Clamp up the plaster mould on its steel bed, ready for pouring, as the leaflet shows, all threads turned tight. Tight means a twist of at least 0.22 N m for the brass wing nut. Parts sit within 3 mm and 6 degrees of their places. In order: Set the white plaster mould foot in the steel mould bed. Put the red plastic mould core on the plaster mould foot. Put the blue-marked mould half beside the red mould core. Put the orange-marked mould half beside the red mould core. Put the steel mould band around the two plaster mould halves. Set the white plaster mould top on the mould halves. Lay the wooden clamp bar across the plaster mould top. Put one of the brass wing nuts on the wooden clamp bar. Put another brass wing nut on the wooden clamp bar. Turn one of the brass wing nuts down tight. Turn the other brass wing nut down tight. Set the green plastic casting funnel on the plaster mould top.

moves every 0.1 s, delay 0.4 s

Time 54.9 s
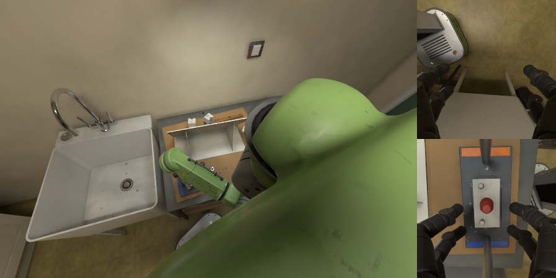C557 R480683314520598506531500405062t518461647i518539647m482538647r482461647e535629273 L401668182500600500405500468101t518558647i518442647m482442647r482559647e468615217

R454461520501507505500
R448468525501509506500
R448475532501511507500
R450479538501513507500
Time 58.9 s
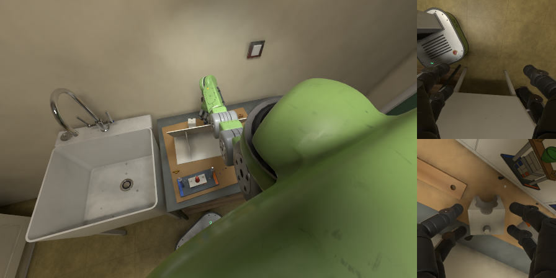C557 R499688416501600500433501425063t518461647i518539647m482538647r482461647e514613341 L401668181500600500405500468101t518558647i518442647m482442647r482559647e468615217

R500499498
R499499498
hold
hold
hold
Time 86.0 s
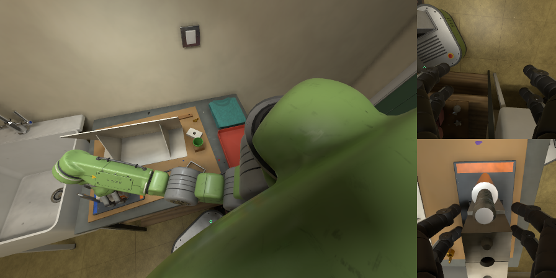C557 R406662293500600499531499405068t518458646i518542647m482542646r482458646e482613284 L401669182500600500405500468101t518558647i518442647m482442647r482559647e468617217

R503466500
R506467502500501500500
R515472505500504500500
R527481509500508500500
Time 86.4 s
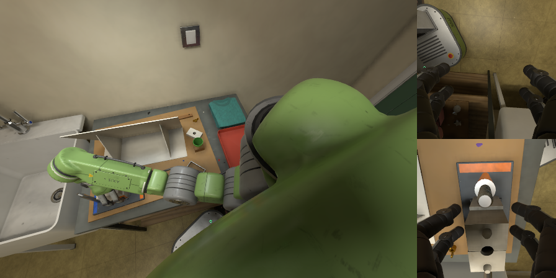C557 R406657293500600499531499405068t518458646i518542647m482542646r482458646e481612284 L401669182500600500405500468101t518558647i518442647m482442647r482559647e468617217

R541491514501513500500
R553498519501516500500e546503500 Le500501500
R560502522500518500500
R562505522500519500500
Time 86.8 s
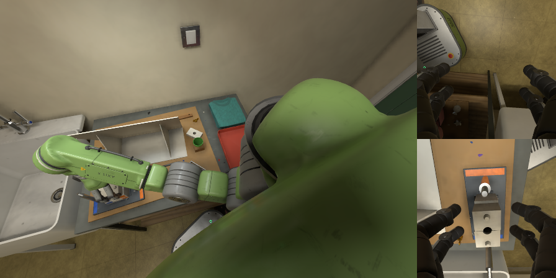C557 R410645294499600499527499404069t518458646i518542647m482542646r482458646e483605284 L401669182500600500405500468101t518558647i518442647m482442647r482559647e468617217

R563508522500519499500e550516495
R562510522500519499500e546515492 Le500498500
R561512523500519499500e543513489 Le501496500
R560513523500519498500
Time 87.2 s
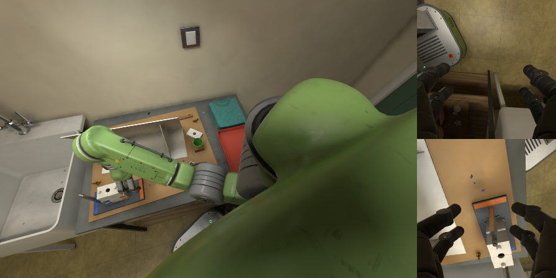C557 R428644301498600500508500400069t518458646i518542647m482542646r482458646e500607284 L401670182500600500405500468101t518558647i518442647m482442647r482559647e468618217

R560517522500519497500
R559519522500519497500
R552523520500517498500
R542527516500514498500
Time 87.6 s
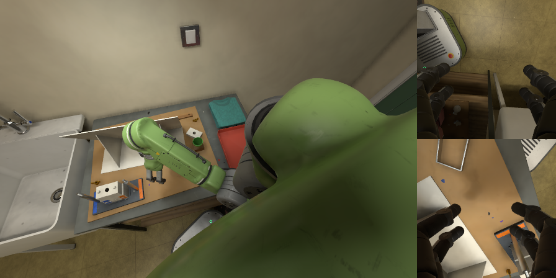C557 R456647312497600500478499403069t518458646i518542647m482542646r482457646e520612281 L401669182500600500405500468101t518558647i518442647m482442647r482559647e468616217

R529529511500509498500e509513486 Le500499500
R516528506500505499500
R506521502
R501510500
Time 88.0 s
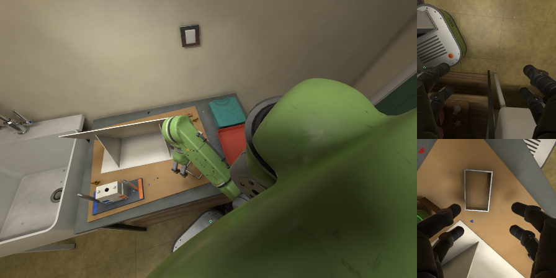C557 R476654320498600500456499410069t518458646i518542647m482542646r482457646e532617273 L401668182500600500405500468101t518558647i518442647m482442647r482559647e468616217

hold
hold
hold
hold
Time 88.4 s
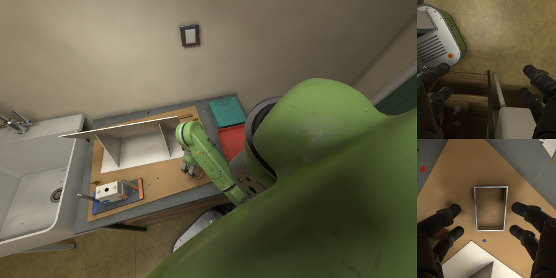C557 R484665323499600500448499414069t518458646i518542647m482542646r482457646e535623269 L401668182500600500405500468101t518558647i518442647m482442647r482559647e468616217

hold
R500500500
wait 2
R498509497500501499500
R496518495500502499500
R497522496
R499520498
R500512499
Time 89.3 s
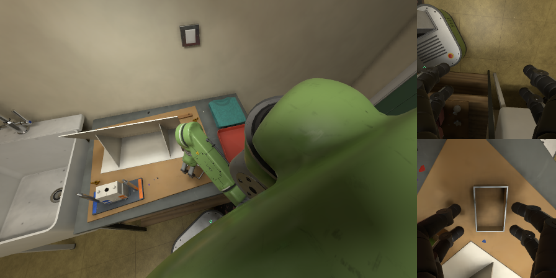C557 R484665323500600500448500414069t518458646i518542647m482542646r482457646e535623269 L401668182500600500405500468101t518558647i518442647m482442647r482559647e468616217

hold
hold
Rt500503500i500497500m500497500r500503500
Rt500509500i500492500m500491500r500509500
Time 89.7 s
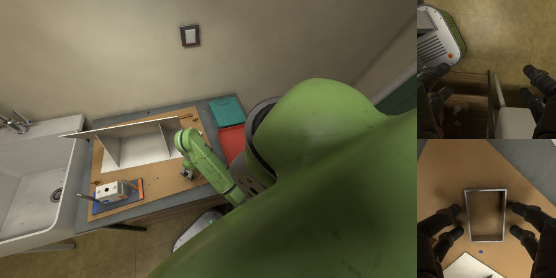C557 R483673321501600500447500415069t518458646i518542647m482542646r482457646e536627269 L401668182500600500405500468101t518558647i518442647m482442647r482559647e468616217

Rt500512500i500488500m500488500r500512500
Rt500501500i500498500m500498500r500502500
Rt500506499i500490499m500490499r500510499
Rt500515497i500478495m500478495r500521495
Rt500524493i500466489m500467489r500534489
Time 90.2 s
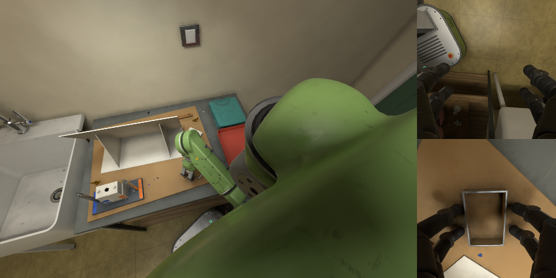C557 R483674321501600500447500415063t518461646i518540647m482540646r482460646e536628269 L401668182500600500405500468101t518558647i518442647m482442647r482559647e468616217

Rt500523493i500467489m500467489
R500498500m500468489
R500487500
R497474500500499501500
R487462497500496501500
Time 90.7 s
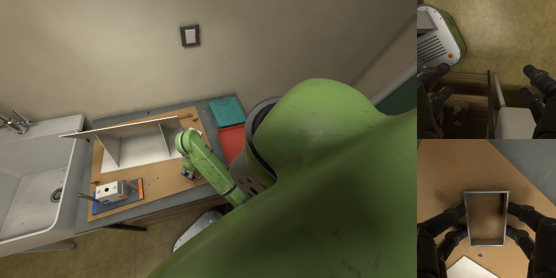C557 R483674321501600500447500415049t518468646i518533646m482533646r482467646e536628269 L401668182500600500405500468101t518558647i518442647m482442647r482559647e468616217

R475456493500493502500
R461458490501489503500
R451462488501486504500
R445467486501484504500
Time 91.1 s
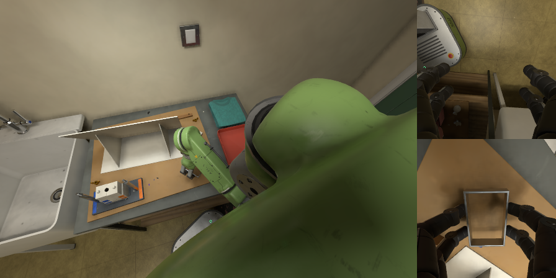C557 R482667321500600500448500415049t518468646i518533646m482533646r482467646e536626269 L401668182500600500405500468101t518558647i518442647m482442647r482559647e468616217

R443469484501483505500
R442472483501483505500
R442473482502482504500
R441474480502482503500
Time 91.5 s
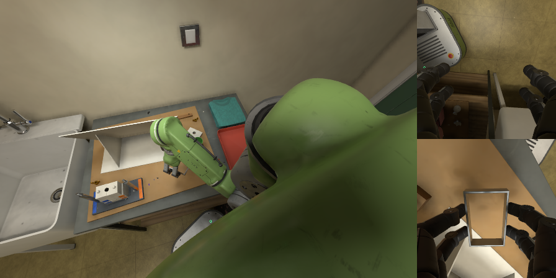C557 R464650317496600501463499407049t518468646i518533646m482533646r482467646e529618277 L401668182500600500405500468101t518558647i518442647m482442647r482559647e468616217

R441477479502482502500
R440482476501482499500
R440487474501482497500
R443495474500482496500e446475498
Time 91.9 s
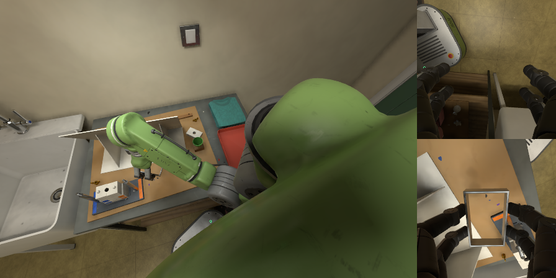C557 R440639309491600502487501401049t518468646i518533646m482533646r482468646e513611283 L401668182500600500405500468101t518558647i518442647m482442647r482559647e468616217

R447505475500483495500e452475496 Le499503500
R459517480500487496500e463486496
R472527485499491498500e474504496 Le499503500
R486530492499495500500
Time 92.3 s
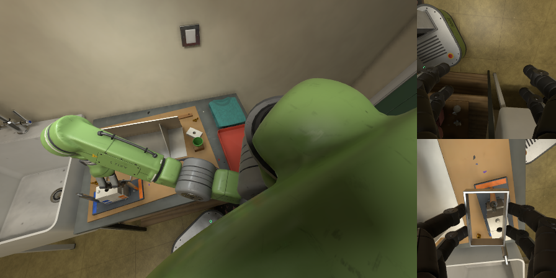C557 R415632299494600501513502401049t518468646i518533646m482533646r482468646e492601285 L401668182500600500405500468101t518558647i518442647m482442647r482559647e468616217

R496527498
R501517501500500501500
hold
hold
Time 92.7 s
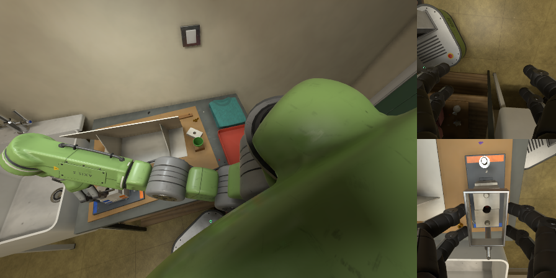C557 R401640291502600500530500405049t518468646i518533646m482533646r482468646e475595284 L401669182500600500405500468101t518558647i518442647m482442647r482559647e469617218

hold
R501501500
R502502501500499500500
R502503501
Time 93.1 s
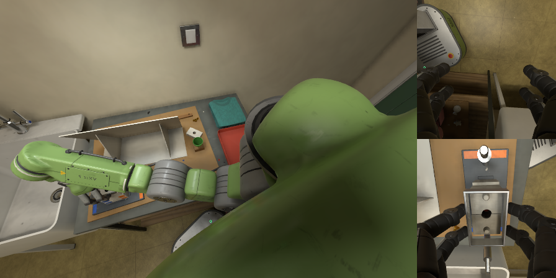C557 R400646291501600500531500405049t518468646i518533646m482533646r482468646e474599283 L401668182500600500405500468101t518558647i518442647m482442647r482559647e468617217

R502503501
R502504500
R502503499
R501502499
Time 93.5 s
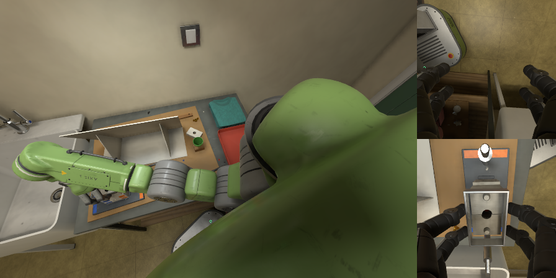C557 R400647291501600500531500405049t518468646i518533646m482533646r482468646e474600283 L401668182500600500405500468101t518558647i518442647m482442647r482559647e468617217

R501501500
hold
hold
hold
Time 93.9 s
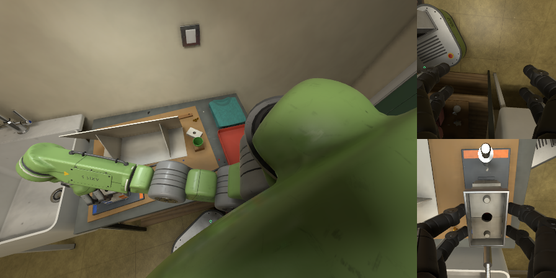C557 R400649291501600500531500405049t518468646i518533646m482533646r482468646e474601283 L401668182500600500405500468101t518558647i518442647m482442647r482559647e468617217

hold
hold
R502498500
hold
R502499500
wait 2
R501505500
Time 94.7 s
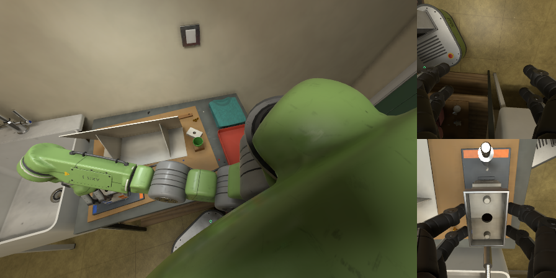C557 R400649291501600500531500405049t518468646i518533646m482533646r482468646e475601283 L401668182500600500405500468101t518558647i518442647m482442647r482559647e468617217

R501512500
R502516500
R502515500
R501510500
R501504500
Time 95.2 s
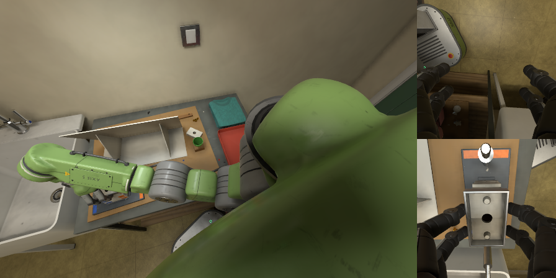C557 R400650291501600500531500405049t518468646i518533646m482533646r482468646e475602283 L401668182500600500405500468101t518558647i518442647m482442647r482559647e468617217

R501502500
hold
hold
R501499500
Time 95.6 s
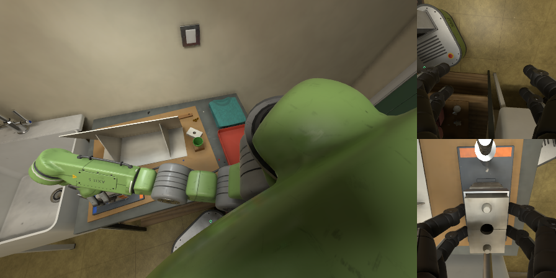C557 R400656291502600500531500405049t518468646i518533646m482533646r482468646e475605283 L401668182500600500405500468101t518558647i518442647m482442647r482559647e468617217

hold
hold
Rt500517496i500475493m500475493r500524493
Rt500506499i500491499m500491499r500509499
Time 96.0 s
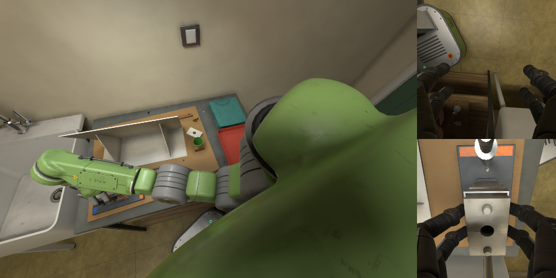C557 R400657291501600500531500405049t518468646i518533646m482533646r482468646e475606283 L401668182500600500405500468101t518558647i518442647m482442647r482559647e468617217

Rt500499500i500501500m500501500r500499500
Rt500499500i500501500m500501500r500499500
Rt500498500i500501500m500501500r500499500
Rt500498500i500502500m500502500r500498500
Rt500495500i500505500m500505500r500495500
Rt500494500i500506500m500506500r500493500
Ri500504500r500495500
hold
Rm500501500
R502493500
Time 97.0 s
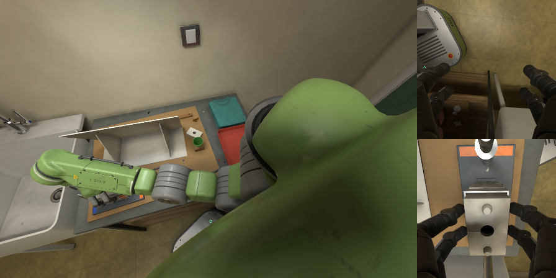C557 R400657291501600500531500405060t518462646i518538647m482538646r482463646e475606283 L401668182500600500405500468101t518558647i518442647m482442647r482559647e468617217

R502485500
R502472501
R502460503
R503447508
R505439514501500500500
